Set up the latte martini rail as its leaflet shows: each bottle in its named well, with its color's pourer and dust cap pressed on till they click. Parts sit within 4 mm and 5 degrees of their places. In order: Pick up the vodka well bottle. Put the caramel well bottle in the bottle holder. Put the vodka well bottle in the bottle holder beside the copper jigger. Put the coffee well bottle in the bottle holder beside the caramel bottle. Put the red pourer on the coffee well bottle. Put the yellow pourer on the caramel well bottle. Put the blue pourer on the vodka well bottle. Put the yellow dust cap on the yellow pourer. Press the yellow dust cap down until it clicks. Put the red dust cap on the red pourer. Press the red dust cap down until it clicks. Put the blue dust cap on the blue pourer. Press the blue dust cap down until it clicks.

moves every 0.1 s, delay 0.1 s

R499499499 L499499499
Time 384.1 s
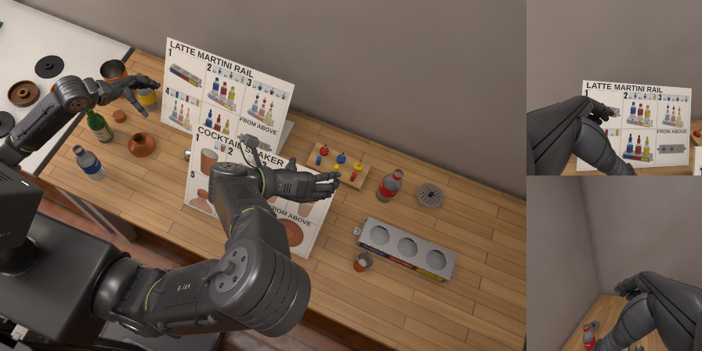C565 R526696348548562562586482452080t513490603i518589604m503590605r489590602l476588586e498629276 L423741422572568484480498402081t513510603i518411604m503411605r489410602l476412586e328743369

R500500498500500501500
R500504497502502505500
R500512494505505512500e506506494
R500521491509509521500e510510489
R497531489514514531500e514515483
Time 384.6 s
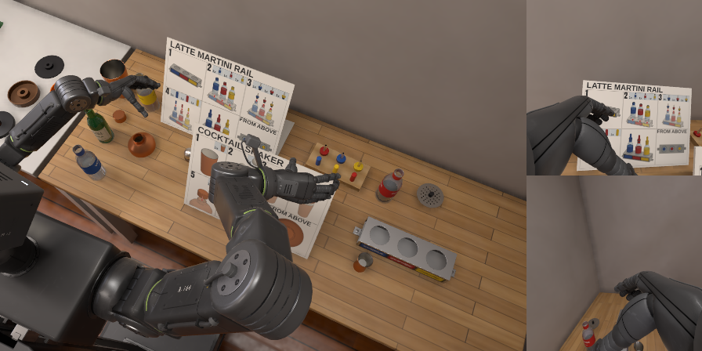C565 R526698348546563562586486450080t513490603i518589604m503590605r489590602l476588586e499630275 L423741422572568484480498402081t513510603i518411604m503411605r489410602l476412586e328743369

R491539489519518542500e519522476
R481545493525523553500e523529472
R470544501531527562500e526537468
R458539512536532571500e529545467
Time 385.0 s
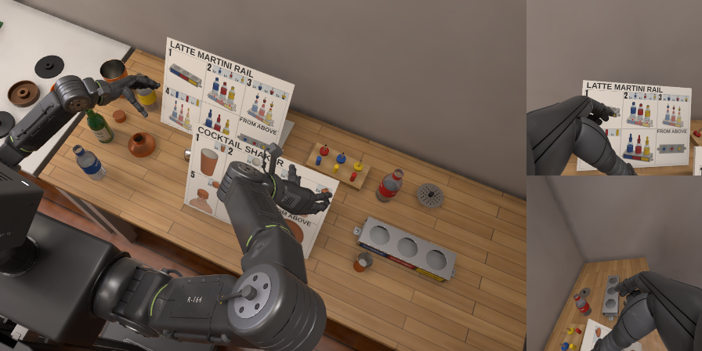C565 R524709345531567567573528438080t513490603i518589604m503590605r490590602l476588586e504635268 L423741422572568484480498402081t513510603i518411604m503411605r489410602l476412586e328743369

R450526526541537579500e530554468
R446507540544542587500e530563471
R449485552545546594500e529571476
R461464559544549600500e527577483
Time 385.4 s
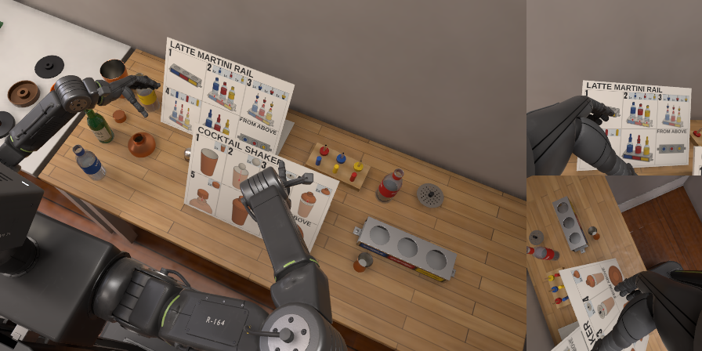C565 R509719351510552585500585448080t513490603i518589604m503590605r490590602l476588586e513650259 L423741422572568484480498402081t513510603i518411604m503411605r489410602l476412586e328743369

R481449562541552605500e525583492
R504443560535553609500e522588502
R526449556528552612500e518591512
R540466551519549613500
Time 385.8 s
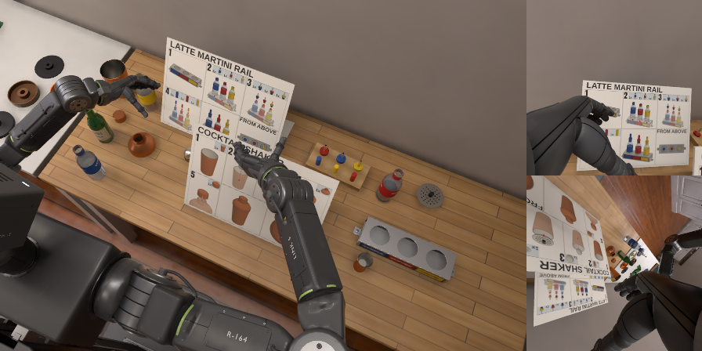C565 R500706370520526595407536509080t513490603i518589604m503590605r490590602l476588586e521673255 L423741422572568484480498402081t513510603i518411604m503411605r489410602l476412586e328743369

R545489548510544612500
R539514546502538609500e503579542
R523536546494532604500e498573549
R503552544486525597500e493566553
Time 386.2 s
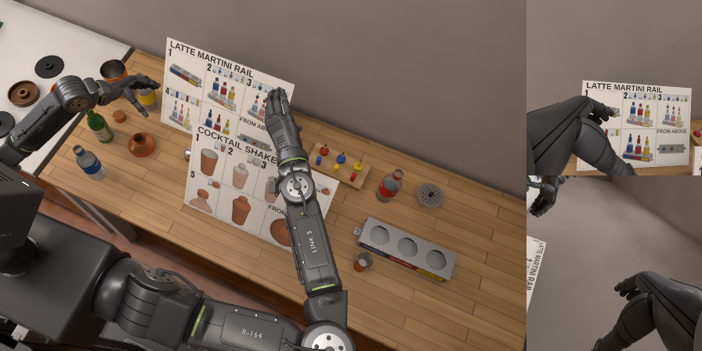C565 R513699385525544586449430550080t513490603i518589604m503590605r490590602l476588586e525698262 L423741422571568484480498402081t513510603i518411604m503411605r489410602l476412586e328743369

R482560540479518588500e490555554
R462560535475512578500
R448554529473506567500
R441545522474502556500
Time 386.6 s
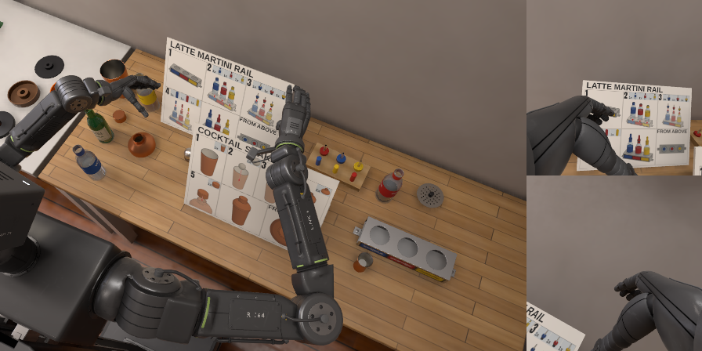C565 R511717398485567572538436567080t513490603i518589604m503590605r490590602l476588586e522717278 L423741422571568484480498402081t513510603i518411604m503411605r489410602l476412586e328743369

R442535515476499544500
R449526509480498534500
R460516505484497524500
R474509502490498514500
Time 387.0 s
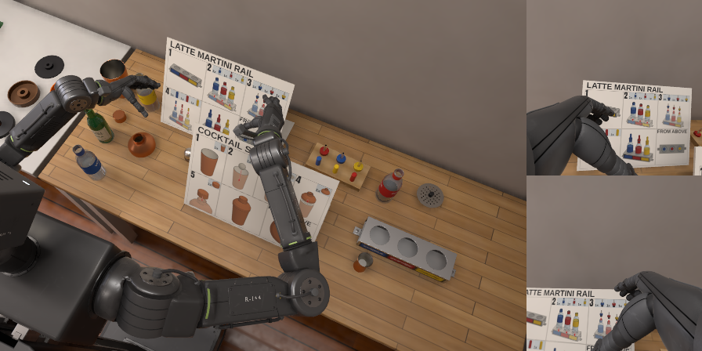C565 R492729404449567554561485577080t513490603i518589604m503590605r490590602l476588586e518724291 L423741422572568484480498402081t513510603i518411604m503411605r489410602l476412586e328743369

hold
R494501499498499503500
hold
hold
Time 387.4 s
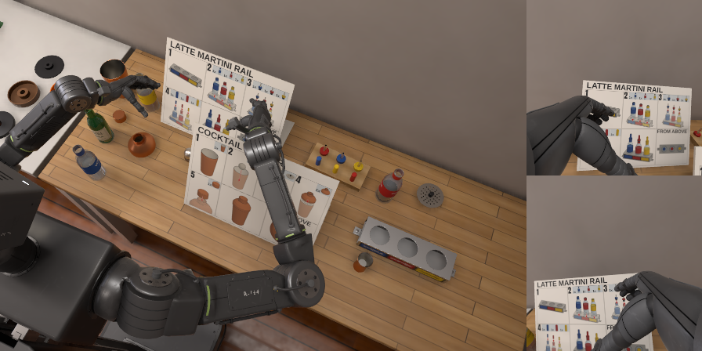C565 R486732404439564547561500579080t513490603i518589604m503590605r490590602l476588586e517726294 L423741422572568484480498402081t513510603i518411604m503411605r489410602l476412586e328743369

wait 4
R499499498
hold
hold
hold
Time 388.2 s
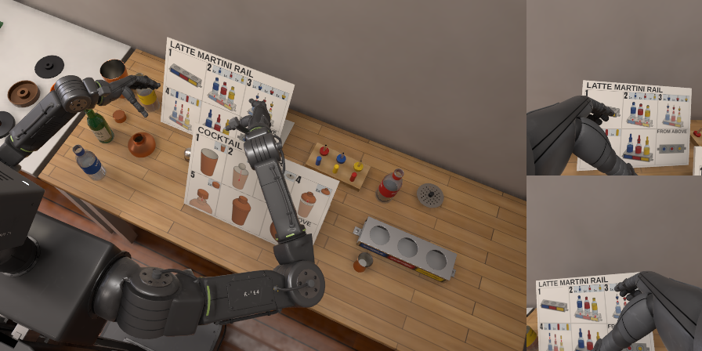C565 R485732404439564546561500580080t513490603i518589604m503590605r490590602l476588586e517726294 L423741422572568484480498402081t513510603i518411604m503411605r489410602l476412586e328743369

hold
B502503507
B506509523
B511517541
B514523554
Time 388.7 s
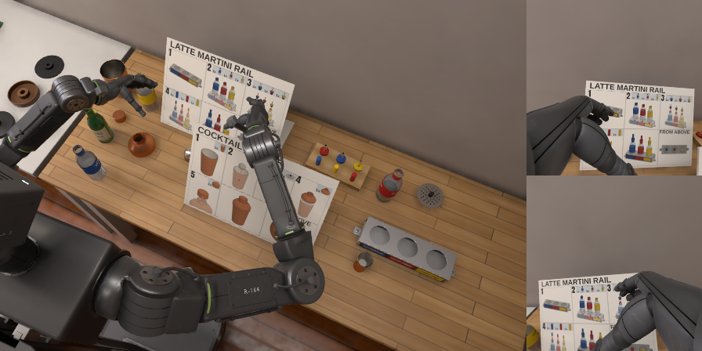C565 R482732407437564545559500581080t513490603i518589604m503590605r490590602l476588586e515726299 L419740424572568486482498402081t513510603i518411604m503411605r489410602l476412586e325743369

B515525559
B514523555
B511517541
B506509521
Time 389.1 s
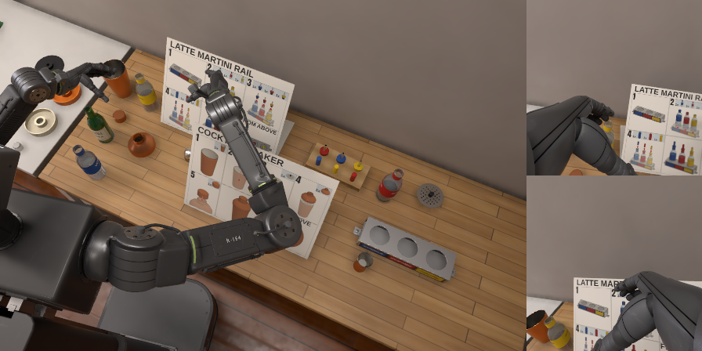C565 R453732429432564534545501589080t513490603i518589604m503590605r490590602l476588586e505726326 L388741436574568497498497400081t513510603i518411604m503411605r489410602l476412586e306743366

hold
hold
hold
hold
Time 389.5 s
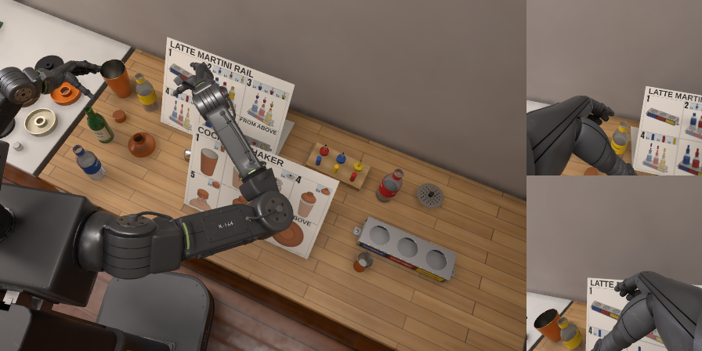C565 R448732432430564532542500591080t513490603i518589604m503590605r490590602l476588586e502726332 L382740437573568500501498400081t513510603i518411604m503411605r489410602l476412586e301743365

hold
L498500500
hold
hold
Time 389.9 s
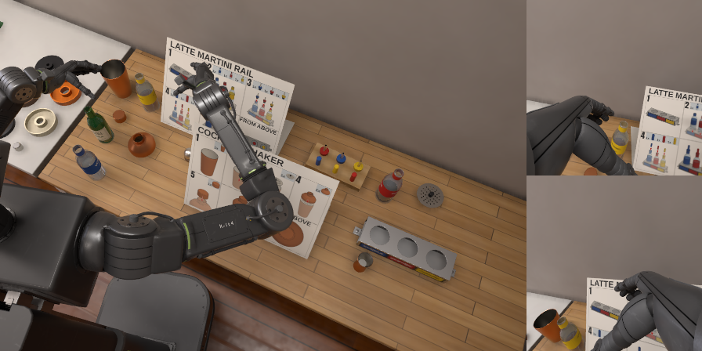C565 R447732433430564532542500591080t513490603i518589604m503590605r490590602l476588586e502726332 L382741437573568499501498400081t513510603i518411604m503411605r489410602l476412586e301743365

hold
hold
hold
R492502495t500501501i500499501m500498500r500498500l500499501
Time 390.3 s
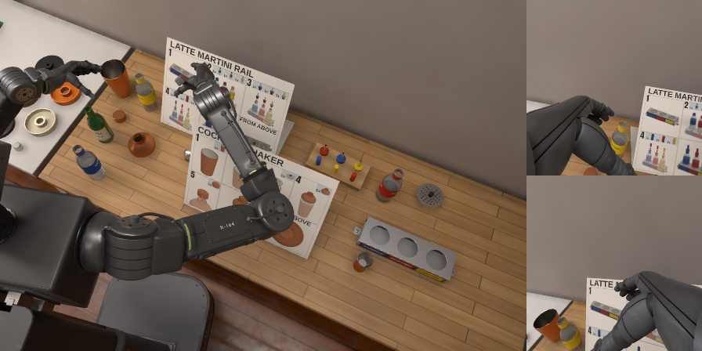C565 R448732432430564532542500591080t513490603i518589604m503590605r490590602l476588586e502726332 L382741437573568499501498400081t513510603i518411604m503411605r489410602l476412586e301743365

R484505490t500505501i500495501m500495500r500495500l500497502
R472510483t500504501m500495500r500495500
R461513478t500505501i500496500m500495500r500495500l500497502
R451517473t500509502m500499500l500497501
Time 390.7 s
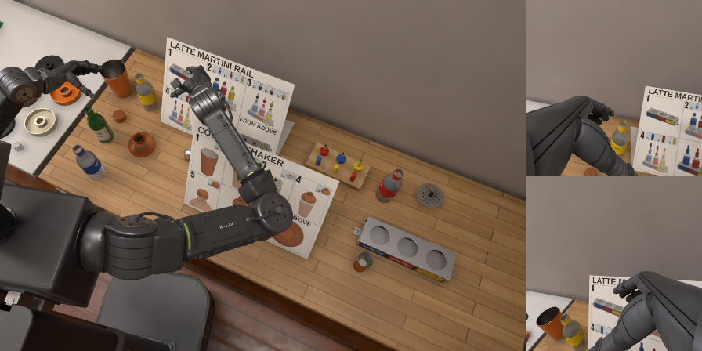C565 R444733430430564532542500591078t513493604i518583606m503586605r490586602l476586587e501727332 L382741437573568499501498400081t513510603i518411604m503411605r489410602l476412586e301743365

R444520469t500502500i500505499m500498500l500499501
R441522466t500503500i500505498l500499500
R441524465t500510501i500501500m500496500
R443527464500501500500t500498500i500500499m500499500
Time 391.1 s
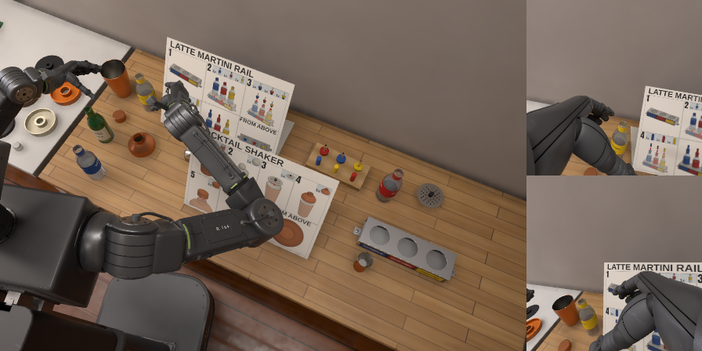C565 R428739422430564532542500591072t513498605i517582606m503583605r490583602l476583588e495736331 L382741437573568499501498400081t513510603i518411604m503411605r489410602l476412586e301743365

R446531464i500501499e468534490
R450536463500502500500t500493499i500504498e467534484
R453540463500503500500m500501500e466533478
R454543464e464533474
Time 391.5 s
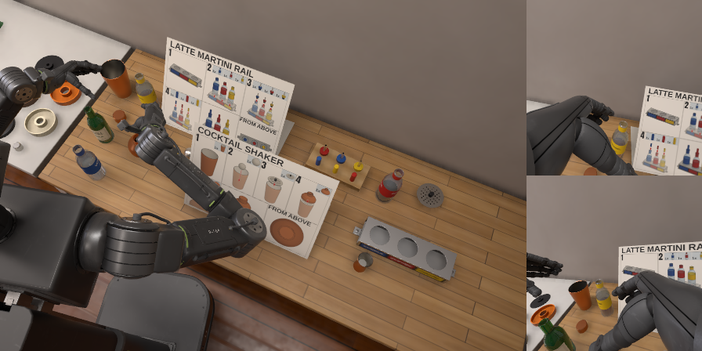C565 R411749410431564533543500590071t513497605i517580607m503582605r490583602l477583588e485747328 L382741437573568499501498400081t513510603i518411604m503411605r489410602l476412586e301743365

R454545466500502500500e462530473
R453547470e460527474
R452547473500501500500e460524476
R454545477
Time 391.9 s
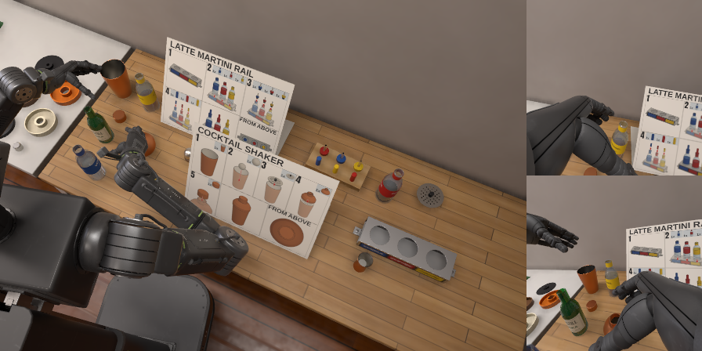C565 R397763400432564535546500589073t513496605i517581607m503582605r490583602l477583588e474757319 L382741437573568499501498400081t513510603i518411604m503411605r489410602l476412586e301743365

R459540480
R467532484
R475524488
R485514492
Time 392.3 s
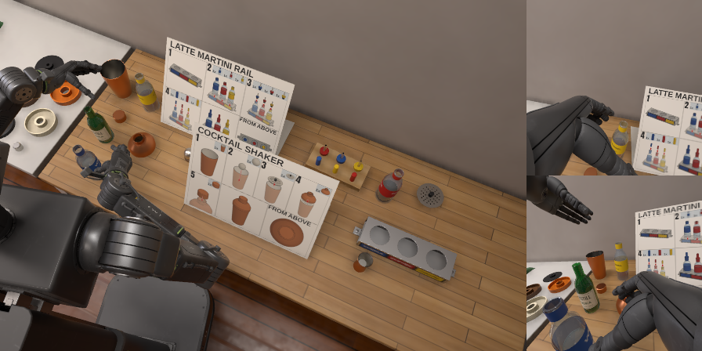C565 R384776394432564535546500589073t513496605i517581607m503582605r490583602l477583588e463762313 L382741437573568499501498400081t513510603i518411604m503411605r489410602l476412586e302743365

R493507495
hold
hold
hold
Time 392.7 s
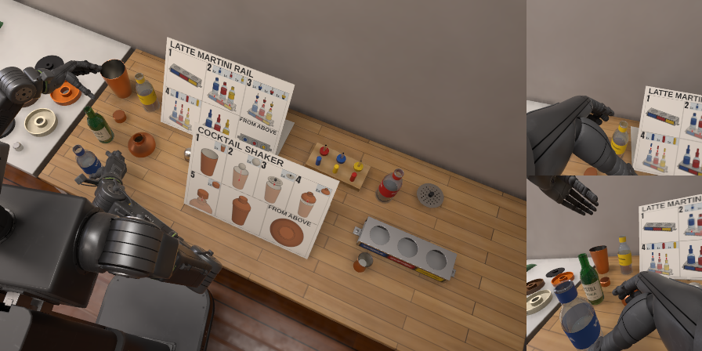C565 R380780392432564535546500589073t513496605i517581607m503582605r490583602l477583588e459763311 L382741437573568499501498400081t513510603i518411604m503411605r489410602l476412586e302743365

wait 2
R493502503
R485506507
R476510512e477503514
R472512514e474503516
